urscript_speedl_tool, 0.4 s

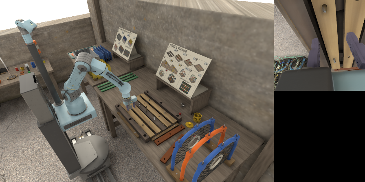R -133 863 935, 2 100 -5, 86 1 52, 47. Base. Camera 950, -5 60 80, 100 8 0

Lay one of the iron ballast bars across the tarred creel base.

speedl(in_tool([0.067, 0.031, -0.049, 0.03, 0.03, 0.65]), a=5)
rq_move(99)
set_base([0.000, 0.000, 0.000])
